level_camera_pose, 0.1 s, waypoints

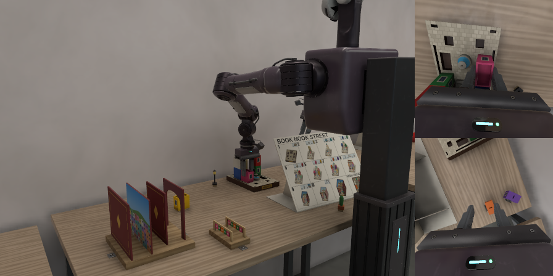R 487 320 1707, -30 95 -7, -22 0 98, 42. L 177 466 1533, 0 100 0, -85 0 -52, 31. Base. Camera 532, 0 19 98, 100 2 0
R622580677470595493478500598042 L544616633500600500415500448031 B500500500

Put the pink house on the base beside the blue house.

R621580677 L544617633500600500415500448042 B500501500
